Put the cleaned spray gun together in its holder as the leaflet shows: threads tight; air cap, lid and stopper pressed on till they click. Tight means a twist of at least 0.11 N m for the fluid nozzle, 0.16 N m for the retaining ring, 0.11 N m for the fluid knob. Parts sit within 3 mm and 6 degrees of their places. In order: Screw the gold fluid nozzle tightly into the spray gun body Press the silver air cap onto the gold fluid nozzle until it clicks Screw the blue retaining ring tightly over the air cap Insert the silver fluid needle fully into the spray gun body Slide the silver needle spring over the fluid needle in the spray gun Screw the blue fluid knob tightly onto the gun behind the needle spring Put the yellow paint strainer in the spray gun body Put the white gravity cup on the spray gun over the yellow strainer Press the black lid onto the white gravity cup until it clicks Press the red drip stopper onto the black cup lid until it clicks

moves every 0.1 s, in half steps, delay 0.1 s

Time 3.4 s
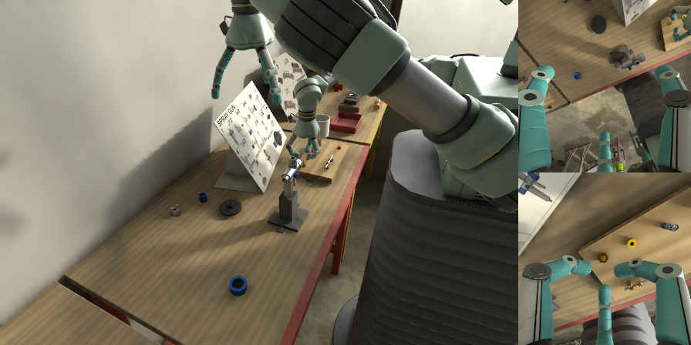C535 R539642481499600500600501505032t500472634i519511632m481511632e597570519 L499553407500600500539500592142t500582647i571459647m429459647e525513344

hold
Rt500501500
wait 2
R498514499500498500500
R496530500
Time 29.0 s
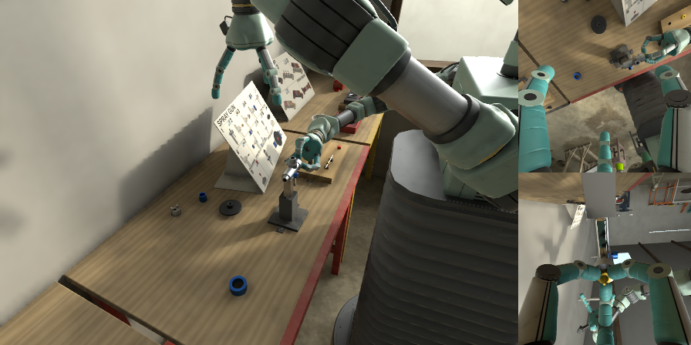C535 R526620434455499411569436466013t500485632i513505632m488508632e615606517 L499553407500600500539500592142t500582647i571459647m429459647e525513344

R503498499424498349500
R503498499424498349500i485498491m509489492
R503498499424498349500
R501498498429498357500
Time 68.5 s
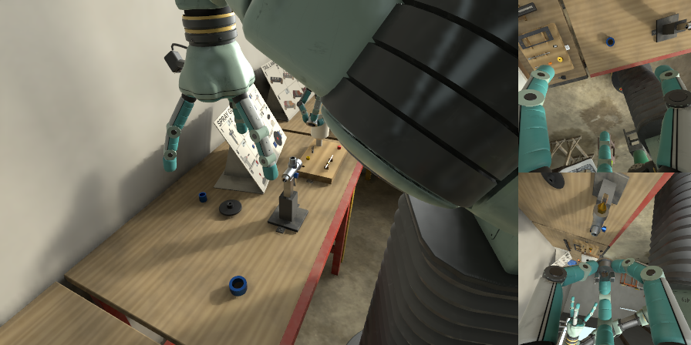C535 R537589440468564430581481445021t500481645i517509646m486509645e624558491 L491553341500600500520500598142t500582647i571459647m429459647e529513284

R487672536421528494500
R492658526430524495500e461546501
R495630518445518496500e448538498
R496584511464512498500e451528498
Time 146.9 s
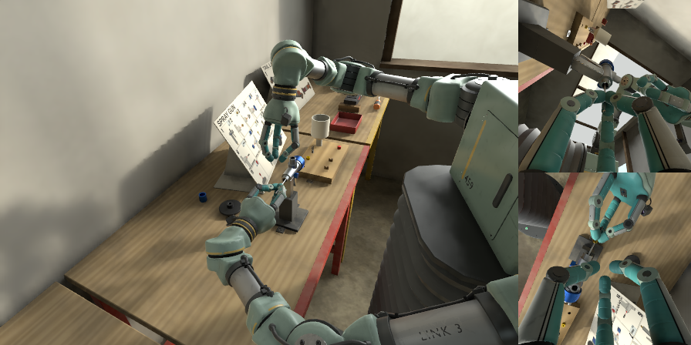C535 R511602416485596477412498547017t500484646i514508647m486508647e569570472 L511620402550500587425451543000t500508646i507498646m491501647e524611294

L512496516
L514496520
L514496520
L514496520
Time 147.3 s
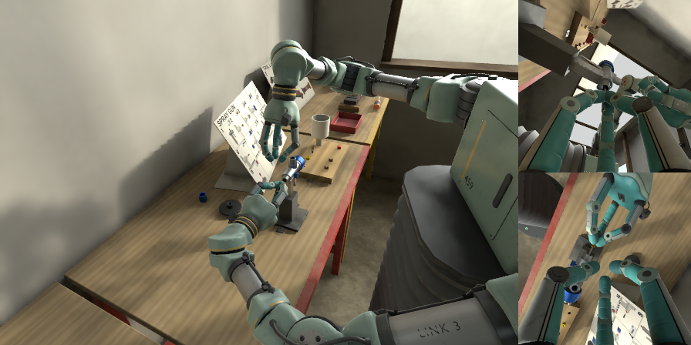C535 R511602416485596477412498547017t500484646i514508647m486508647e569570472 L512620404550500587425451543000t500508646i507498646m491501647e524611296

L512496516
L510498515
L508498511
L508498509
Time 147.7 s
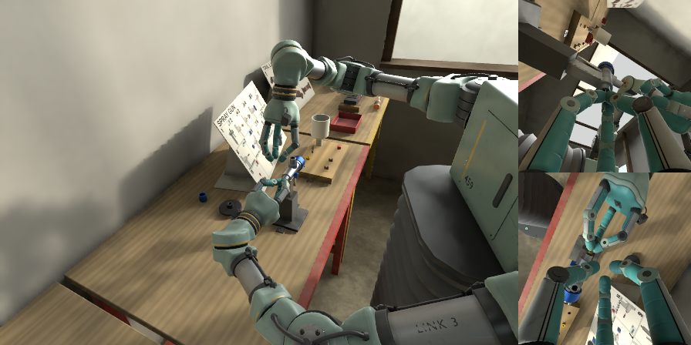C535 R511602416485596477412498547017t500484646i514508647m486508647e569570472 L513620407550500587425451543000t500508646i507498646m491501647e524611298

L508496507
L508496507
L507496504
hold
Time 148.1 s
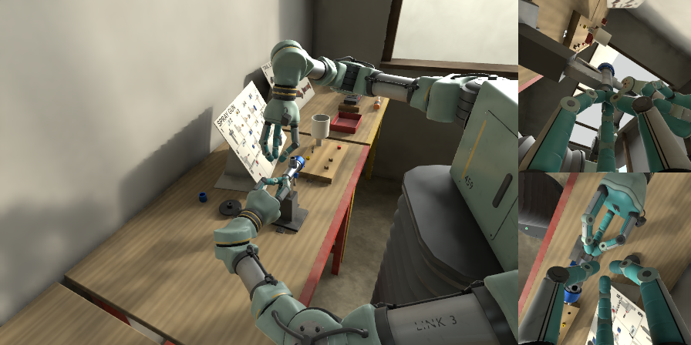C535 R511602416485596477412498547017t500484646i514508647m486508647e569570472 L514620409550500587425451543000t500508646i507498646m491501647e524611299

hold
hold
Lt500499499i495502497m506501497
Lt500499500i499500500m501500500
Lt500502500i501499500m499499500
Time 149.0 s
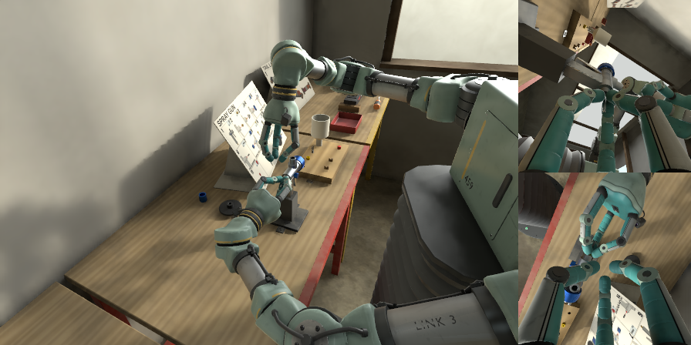C535 R511602416485596477412498547017t500484646i514508647m486508647e569570472 L514620409550500587425451543006t500512646i509497646m489499646e524611299

Li505495501m498494500
Li502498500m500497500
hold
Li499500500
hold
L501496494500498500500
L499496486499496502500
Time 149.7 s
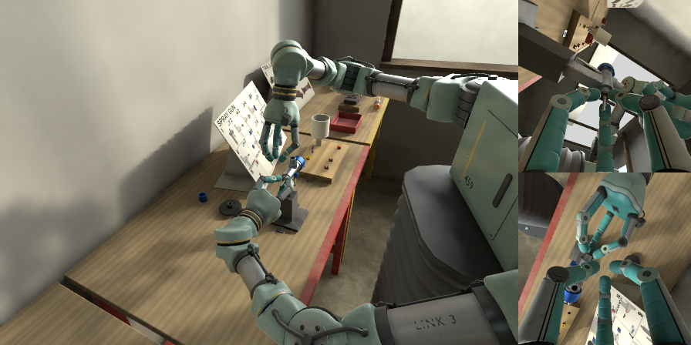C535 R511602416485596477412498547017t500484646i514508647m486508647e569570472 L514620409550500587425451543014t500515646i513492646m486493647e524611299

L493496475499492502500
L489496466499490502500
L486496460497490501500
L484496459
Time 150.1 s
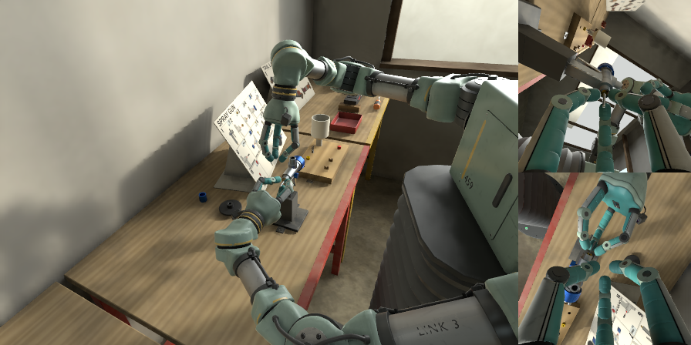C535 R511602416485596477412498547017t500484646i514508647m486508647e569570472 L513620407547501588424450541014t500515646i513492646m486493647e524612296

L492500461
L509508468
L520512477
hold
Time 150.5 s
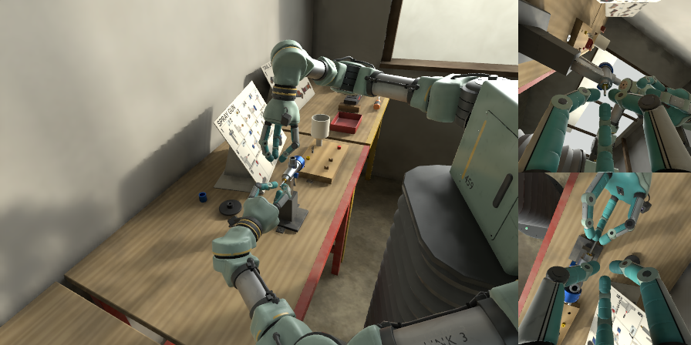C535 R511602416485596477412498547017t500484646i514508647m486508647e569570472 L511620401544502590422451539014t500515646i513492646m486493646e524612290

hold
L507500495
hold
hold
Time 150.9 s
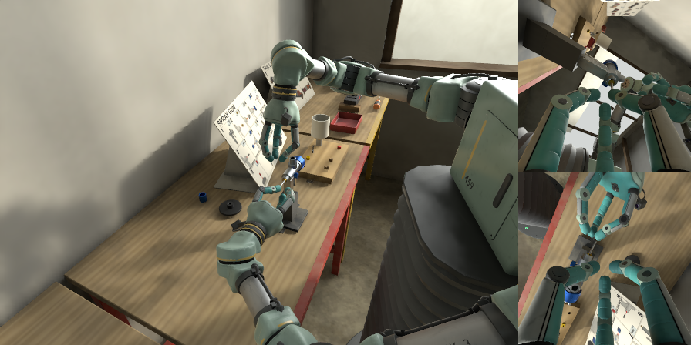C535 R511602416485596477412498547017t500484646i514508647m486508647e569570472 L514621400544502590422451539014t500515646i513492646m486493646e525613288

hold
R524486490 L505498503
R550474485 L508498507
R583456475 L511498513
R609442470 L513498514
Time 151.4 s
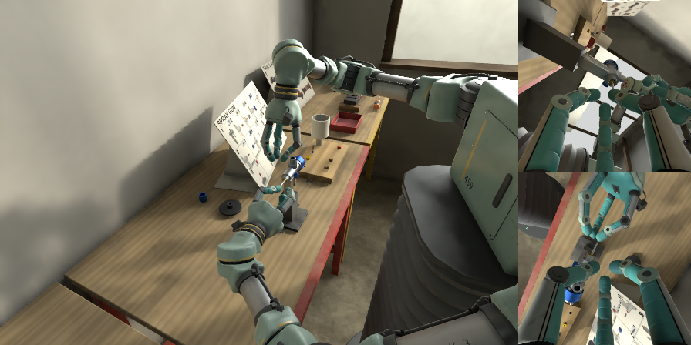C535 R513601415485596477412498547017t500484646i514508647m486508647e570569473 L514622400545502590422451539014t500515646i513492646m486493646e526614288

R628434464 L512498516
R636430462e523472515 L512498516
R639428461e516472512 L510498515
R636430462 L511496513
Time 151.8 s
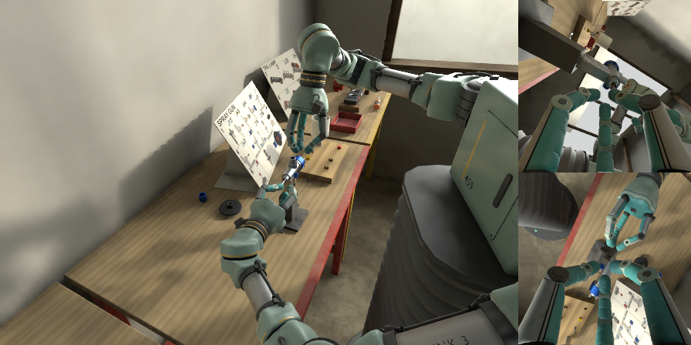C535 R529592411484596477412497547017t500484646i514508647m486508647e574565476 L515622403545502590423451539014t500515646i513492646m486493647e526614290

R620438467 L509496512
R598452473 L510496510
R565468482 L508498509
R536482488 L507496508
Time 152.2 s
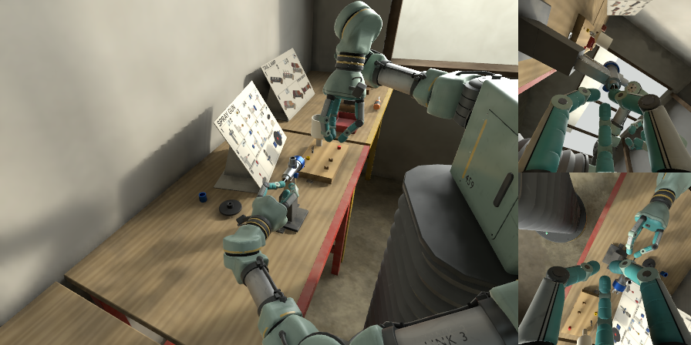C535 R548583406484596477412497547017t500484646i514508647m486508647e576561477 L517622405545502589423451540014t500515646i513492646m486493646e526614292

hold
Lt500501501
hold
hold
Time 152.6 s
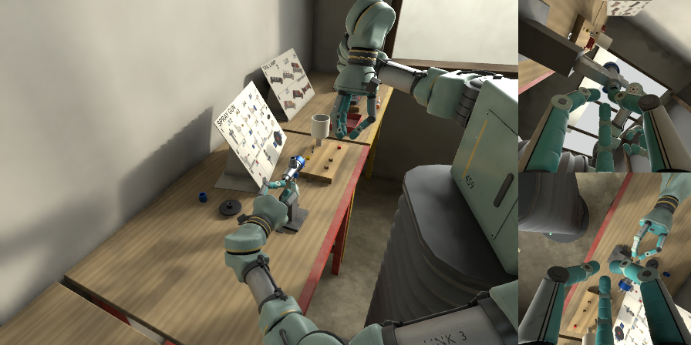C535 R552581405485596477412498547017t500484646i514508647m486508647e575559477 L517622406544502590422451539013t500514646i513492646m486493646e526614292

Lt500502501
Lt500503501
L504498500t500503502
L500496491t500503502
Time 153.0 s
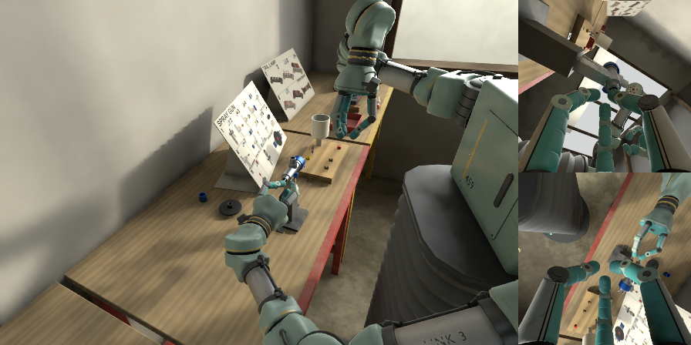C535 R552581405485596477412498547017t500484646i514508647m486508647e575559477 L517622406544502590422451539013t500514646i513492646m486493647e526614292

L493496480t500503502
L484494463t500503501
L477494451t500501500
L479496456t500499499
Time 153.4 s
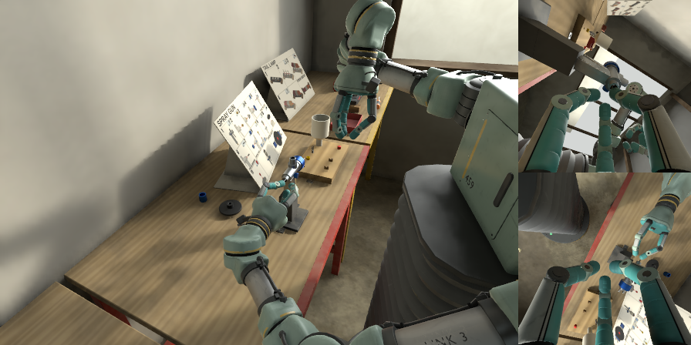C535 R552581405485596477412498547017t500484646i514508647m486508647e575559477 L516622404545502590423451540015t500517648i513492646m486493646e526614291

Lt500498499
hold
L501496494
hold
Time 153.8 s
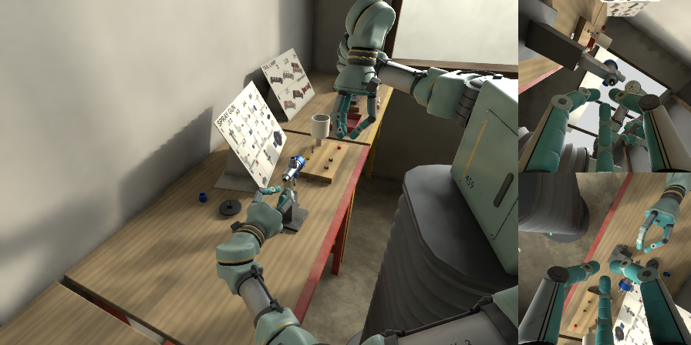C535 R552581405485596477412498547017t500484646i514508647m486508647e575559477 L513622399544502590422451539015t500515647i513492646m486493646e526613287

hold
L506486469493498505500
L510474437482496511500
L513456392467492518500
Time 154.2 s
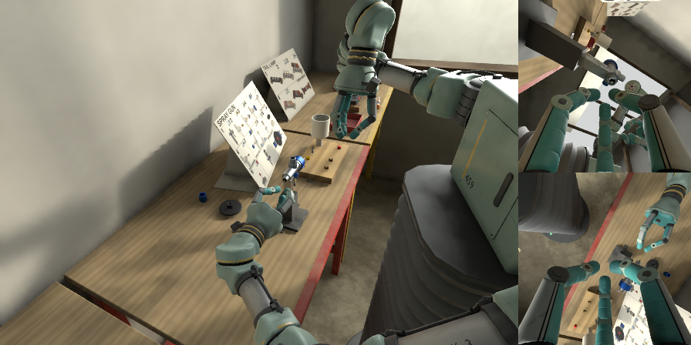C535 R552581405485596477412498547017t500484646i514508647m486508647e575559477 L513621399544502590423451540015t500515647i513492646m486493646e526613287

L518442358455490523500
L522432335449488526500
L525428326445486529500
L527428322442486529500e524322344
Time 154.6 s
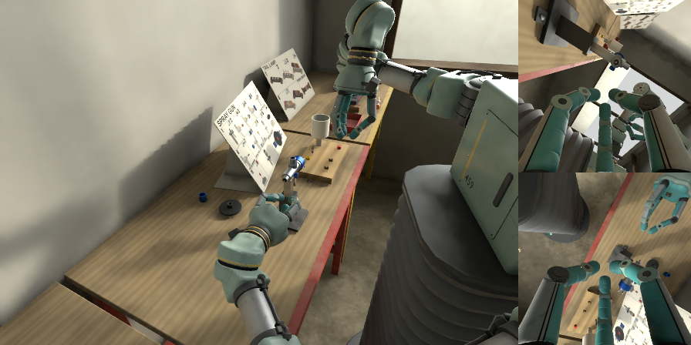C535 R552581405485596477412498547017t500484646i514508647m486508647e575559477 L515615381539524589426451546014t500515647i513492646m486493646e523599265

L527428322442486529500e542322356
L526428324440486528500
L526430324440486528500
L526428324440486528500
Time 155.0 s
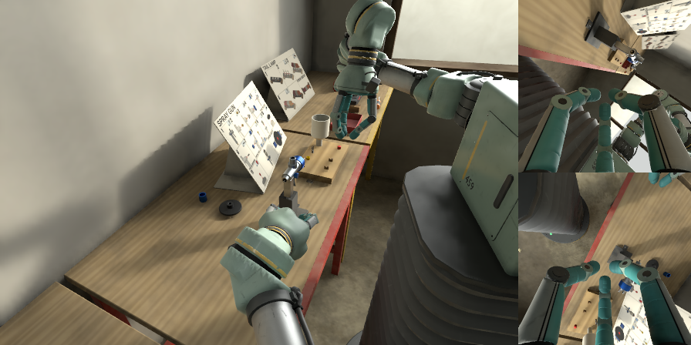C535 R552581405485596477412498547017t500484646i514508647m486508647e575560477 L518606355527554580429455554014t500515647i513492646m486493646e528573242

L526428324439488530500
L525430326439488530500
L523432329440488528500
L520440351449488526500
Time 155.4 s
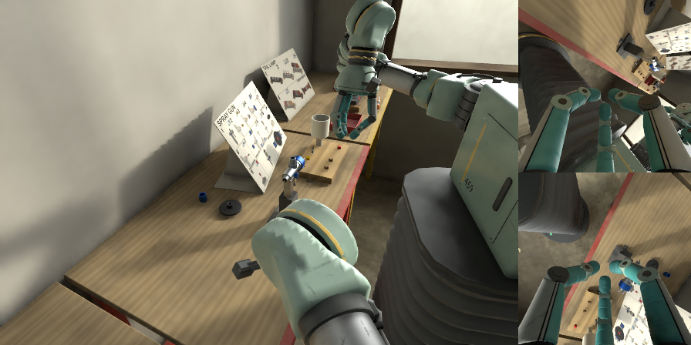C535 R552581405485596477412498547017t500484646i514508647m486508647e575560476 L522596328512578562431462561014t500515647i513492646m486493646e541556227

L518452379457490519500
L512468422
L507480458483496506500
L503490483
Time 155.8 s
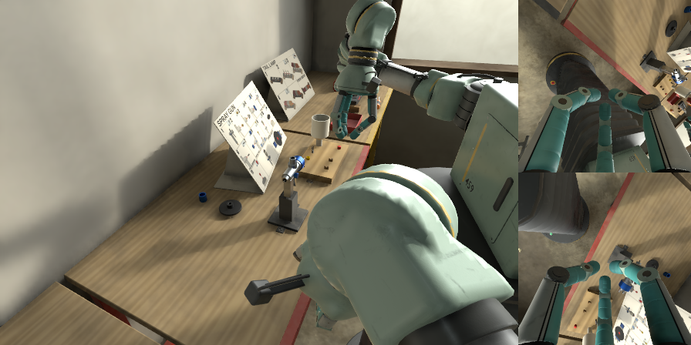C535 R552581405485596477412498547017t500484646i514508647m486508647e575560476 L524589308499591542431468565014t500515647i513492646m486493646e552550220

hold
hold
hold
B500499499
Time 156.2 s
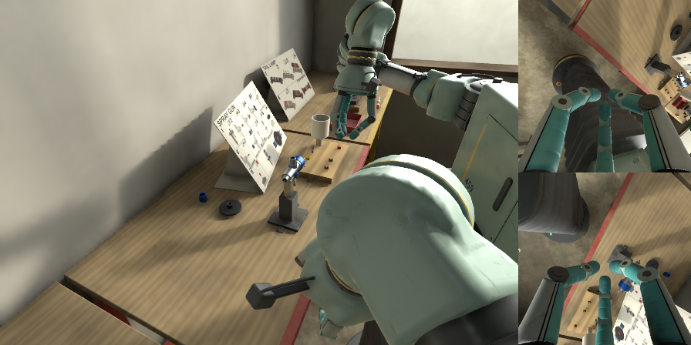C535 R552581405485596477412498547017t500484646i514508647m486508647e575560476 L524589306497592539431470566014t500515647i513492646m486493646e553549220

B501492490
B502479473
B503465454
B504454440
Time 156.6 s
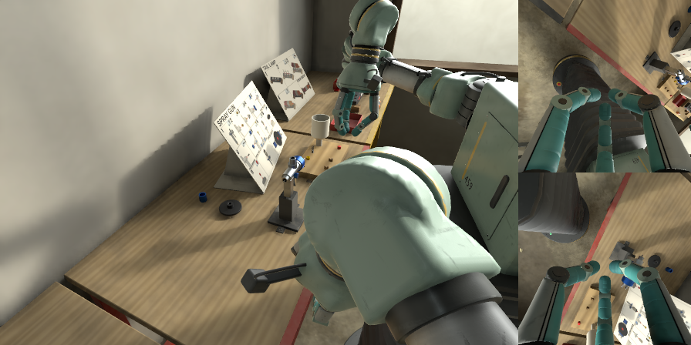C535 R555580410484596478414497551017t500484646i514508647m486508646e579560481 L523589313499592540434469569014t500515647i513492646m486493646e549549225

B504448434
B504448435
B503456444
B502468459
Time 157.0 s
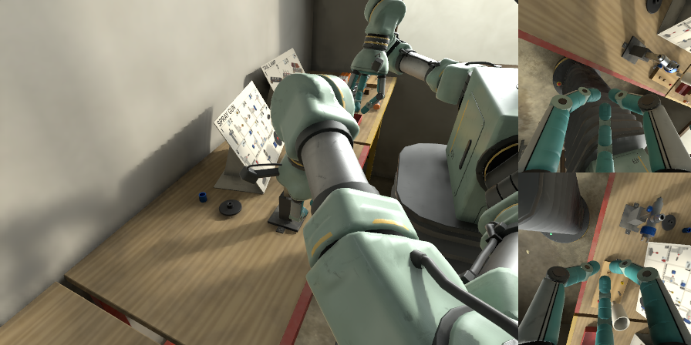C535 R572581446480596480425498566017t500484646i514508647m486508646e607560506 L523588356506592538448471580014t500515647i513492646m486493646e532549260

B501484478
B503490486
B507485477
B512471459
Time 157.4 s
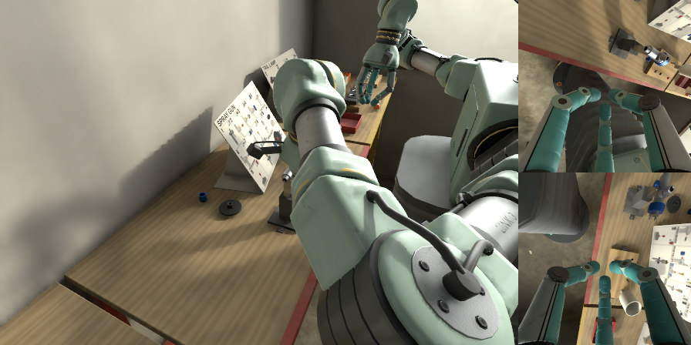C535 R579580453479596482429497570017t500484646i514508647m486508646e619560515 L524588366509592539453470583014t500515647i513492646m486493646e528550275

B516459444
B518452436
B518451435
B516457442
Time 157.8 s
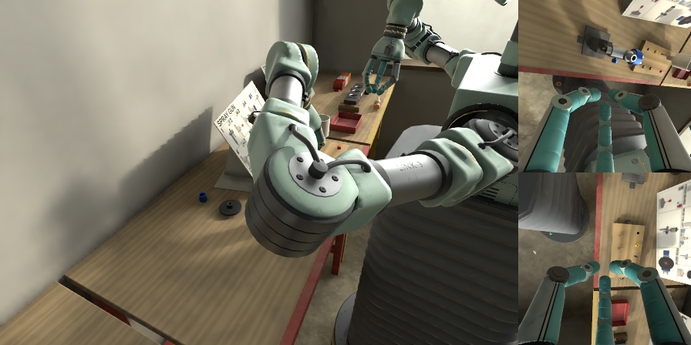C535 R594581481477596485441498581017t500484646i514508647m486508646e644561531 L526589403515592536466471590014t500515647i513492646m486493646e515548308

B513468456
L495498472503500499500 B507483475
hold
L493500487
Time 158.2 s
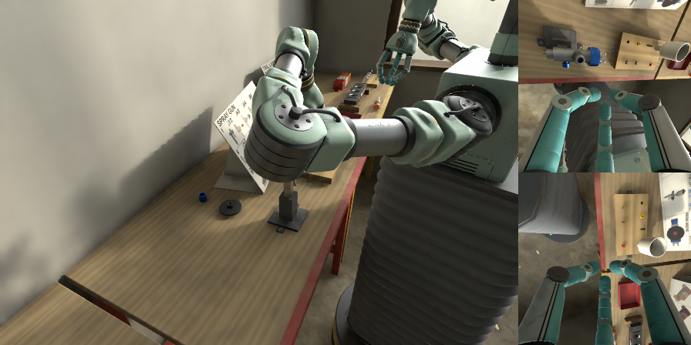C535 R608581495475596488450498586017t500484646i514508647m486508646e663560543 L532588426518592534476471593014t500515647i513492646m486493646e511550335

hold
hold
hold
hold
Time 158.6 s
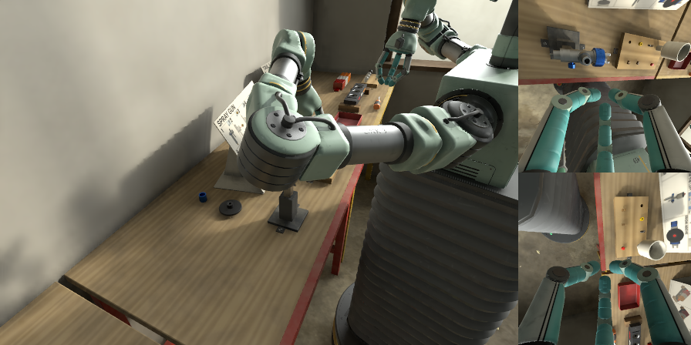C535 R606581493475596488450498586017t500484646i514508647m486508646e664560543 L531589423519592535476470592014t500515647i513492646m486493646e510549336

hold
hold
hold
hold
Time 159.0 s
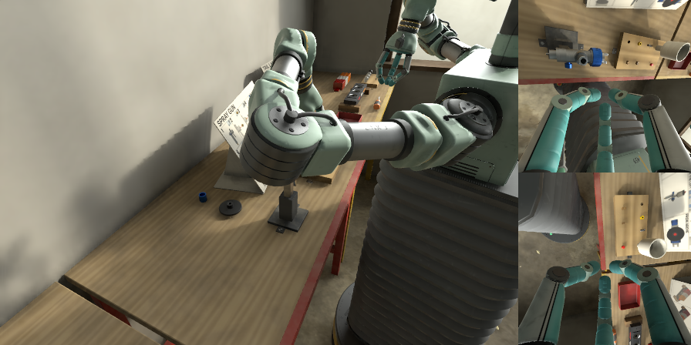C535 R607581494475596488450498586017t500484646i514508647m486508646e664560543 L531588424518592534476470592014t500515647i513492646m486493646e510549336

hold
hold
L504500505t500501500i501500500m500499500
L510510526497498501500t500504500i503498500m497498500
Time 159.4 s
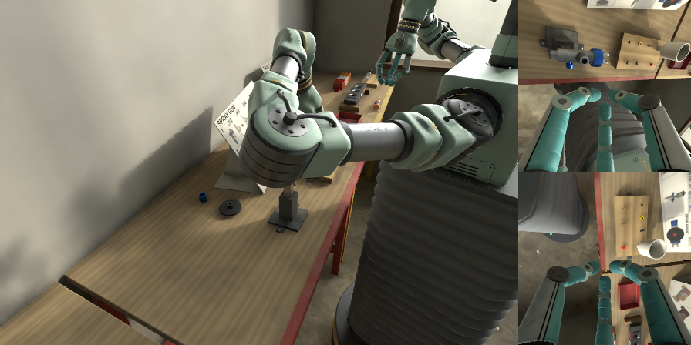C535 R607581494475596488450498586017t500484646i514508647m486508646e664560543 L531588424518592534476470592014t500515647i513492646m486493646e510549336

L517522555496496500500m497498500
L528540596491492500500
L536554631488488500500
L543566655487486502500
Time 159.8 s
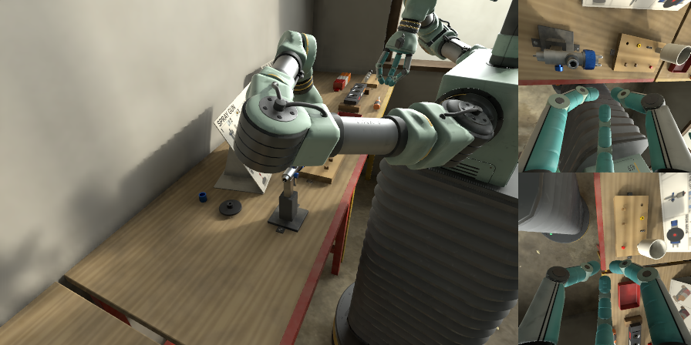C535 R607581494475596488450498586017t500484646i514508647m486508646e664560543 L533592432518593532474473593021t500519647i516491646m484491646e508548343

L547570664487486502500
L550572668487484502500e496500711
L550572668487484502500
L548574667487484502500
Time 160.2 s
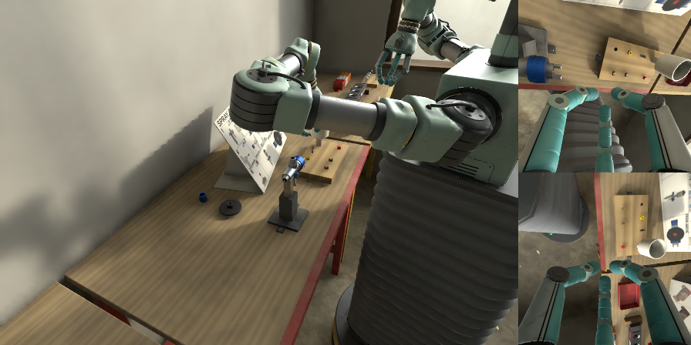C535 R607581494475596488450498586017t500484646i514508647m486508646e664560543 L539603457515595526467480592022t500519647i516490646m484491647e503546372

L548574667488484505500
L546578666488484505500
L547580664488484505500
L545586661488484505500
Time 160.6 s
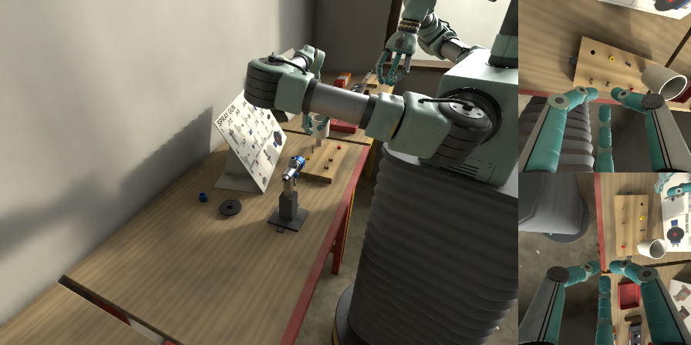C535 R607581494475596488450498586017t500484646i514508647m486508646e664560543 L545614481512597520460486591022t500519647i516490646m484491647e508549402

L542592650489484503500
L533594613491486504500
L520590571494490503500
L508564534496494503500
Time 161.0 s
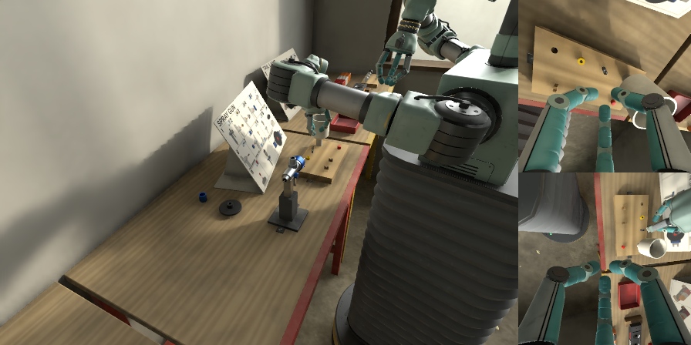C535 R607581494475596488450498586017t500484646i514508647m486508646e664560543 L551628503509599514454492588022t500519647i516490646m484491647e520557427

L500536512499496502500
hold
hold
hold
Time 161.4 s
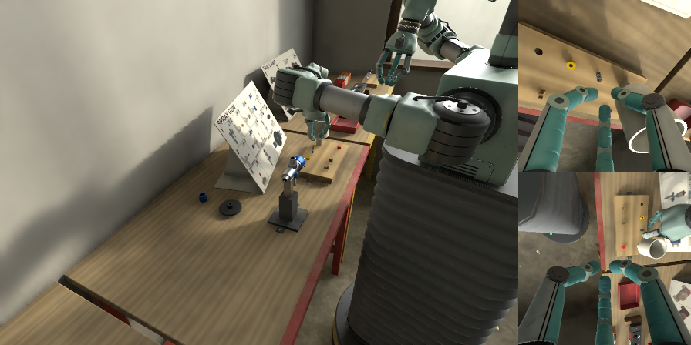C535 R607581494475596488450498586017t500484646i514508647m486508646e664560543 L552635506508599513452492587022t500519647i516490646m484491647e523562433

hold
L496516495500504500500
L491532492500510500500
L487542490500512500500
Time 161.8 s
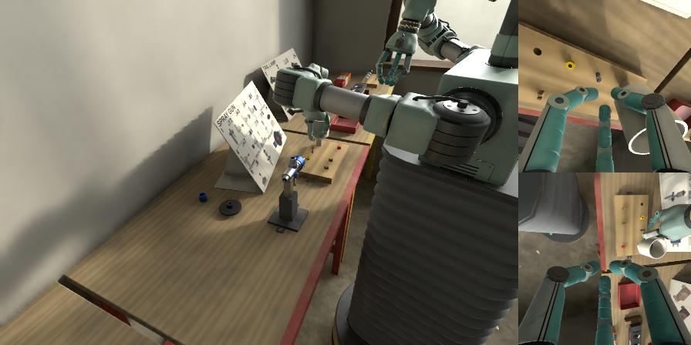C535 R607581494475596488450498586017t500484646i514508647m486508646e664560543 L552636506508599513453492588022t500519647i516490646m484491647e524562433

L489542491500512500500
L492540493
L496540495
L500538496
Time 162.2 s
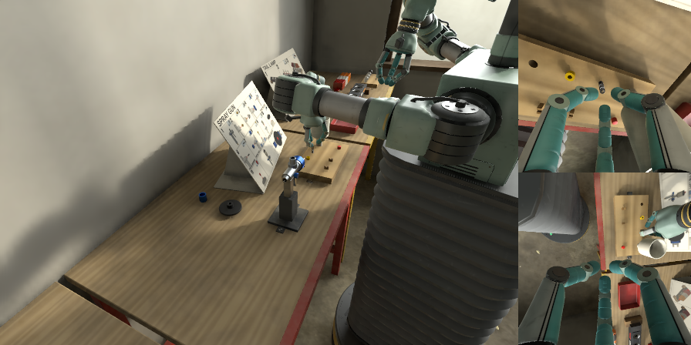C535 R607581494475596488450498586017t500484646i514508647m486508646e664560543 L550642505509599513457492590022t500519647i516490646m484491647e523566433

L499530497
L499520497
hold
hold
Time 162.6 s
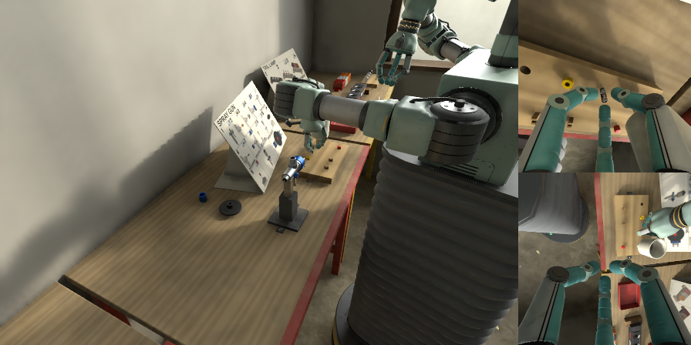C535 R607581494475596488450498586017t500484646i514508647m486508646e664560543 L550647505509599512458492590022t500519647i516490646m484491647e523570433

hold
hold
Lt500496500i497502500m504502500
Lt500495500i496502500
Lt500495500i496502500m504502500
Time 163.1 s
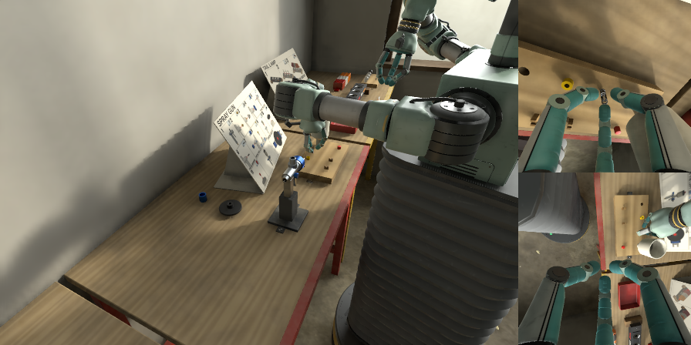C535 R607581494475596488450498586017t500484646i514508647m486508646e664560543 L550648505509599513458492590018t500517647i515491646m485492647e523570433

Lt500495500i496503500m505503500
Lt500499500i500501500m501501500
Lt500496498i495503497m505503497
L502496497t500498500i498501500m502501500
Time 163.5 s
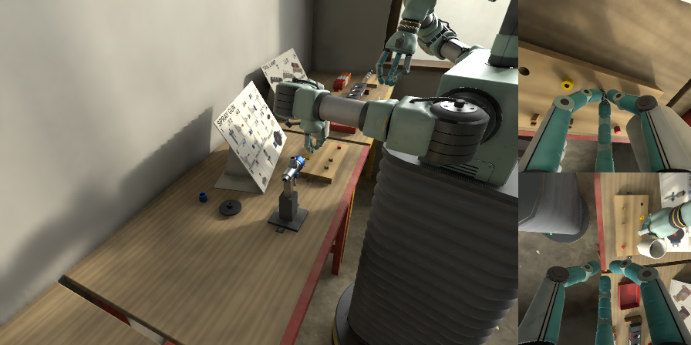C535 R607581494475596488450498586017t500484646i514508647m486508646e664560543 L550648505509599513458492590009t500512647i511494646m489494647e523570433

L502492497t500497499i497502499m504502499
L502486497t500495498i494503497m507504497
L500478496
L499468497t500495498i493504497m507504496
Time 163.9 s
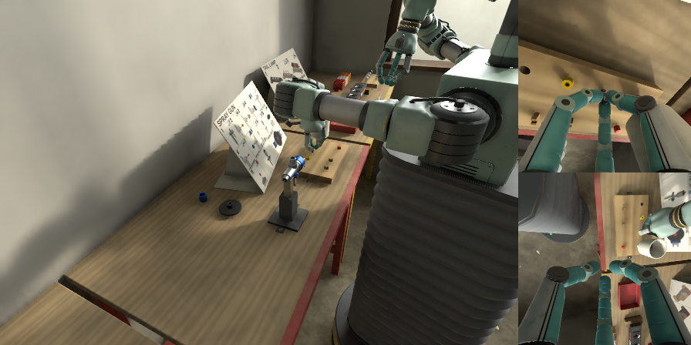C535 R607581494475596488450498586017t500484646i514508647m486508646e664560543 L550647505509599512458492590005t500510646i510494646m491495646e523570433

L499460497
L501454498
L502462497
hold
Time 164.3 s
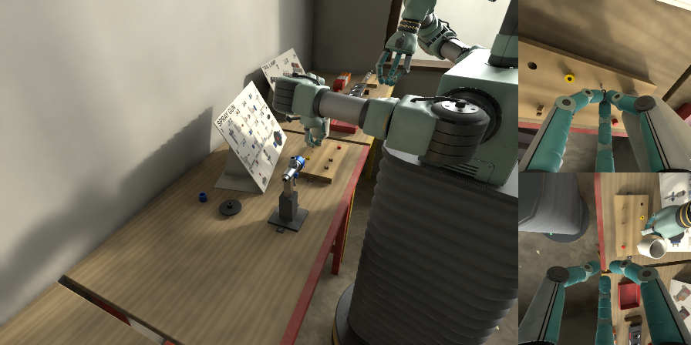C535 R607581494475596488450498586017t500484646i514508647m486508646e664560543 L550641505509599513458492590005t500510646i510495646m491495646e523567432

Lt500496498i494503497m506503497
Li495503497
Lm506502497
hold
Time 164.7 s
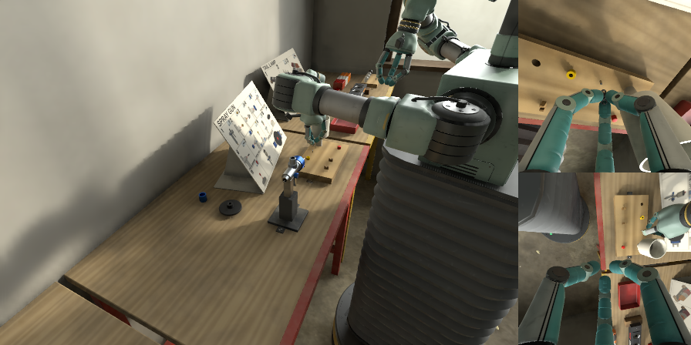C535 R607581494475596488450498586017t500484646i514508647m486508646e664560543 L550640505509599513458492590005t500510646i510495646m491495646e523565432

hold
hold
L499498497
L497498496
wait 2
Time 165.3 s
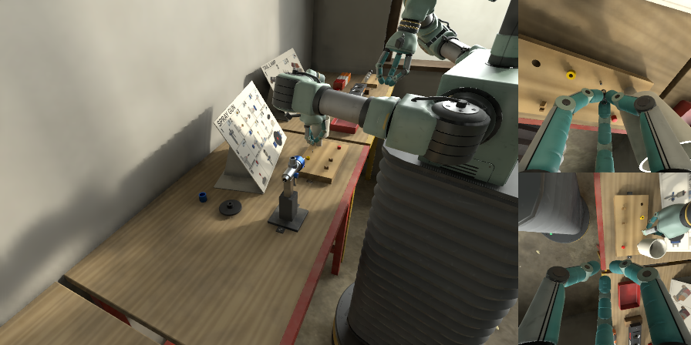C535 R607581494475596488450498586017t500484646i514508647m486508646e664560543 L550640505509599513458492590005t500510646i510495646m491495646e523565432

L495482472503500499500
L490466444505500498500i493503497m506504497
L480440406508500498500
L472424374509500496500
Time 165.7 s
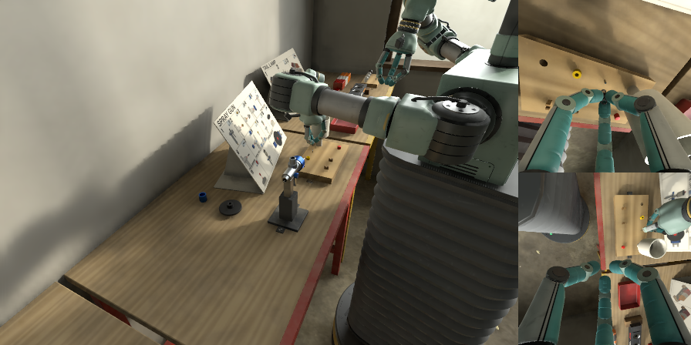C535 R607581494475596488450498586017t500484646i514508647m486508646e664560543 L549637502509599514458491590005t500510646i510494646m491495646e521564430

L468412353510500494500
L468406344511500492500
L468404342511500492500t500497498i495503497m506502497
L468404342510500494500
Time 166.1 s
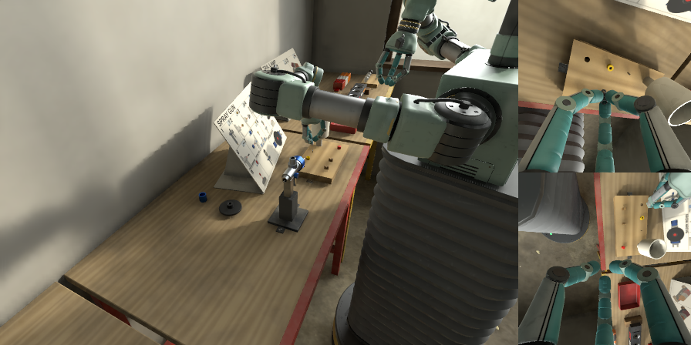C535 R607581494475596488450498586017t500484646i514508647m486508646e664560543 L544625481512597520457487590005t500510646i509494646m491495646e509557410

L468402342510500494500
L468404342510500494500t500496499i494503497
L468404342510500494500t500496498i494503496m507503496e491472309
L466404341510500494500e505478303
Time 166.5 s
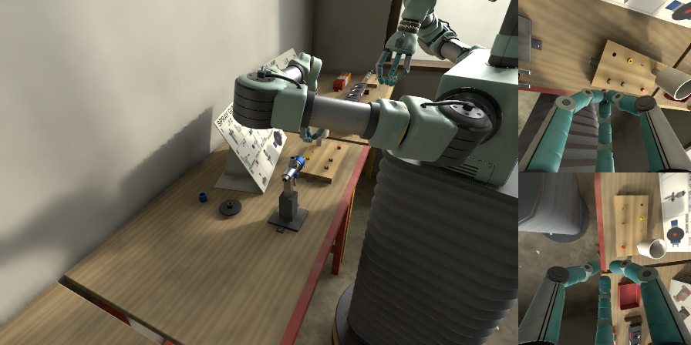C535 R607581494475596488450498586017t500484646i514508647m486508646e664560543 L539611459514596526457483588005t500510646i510495646m491495646e503551383

L468404342510500494500e520484305
L468406344510500494500
L475418364510500494500
L480432390507502495500
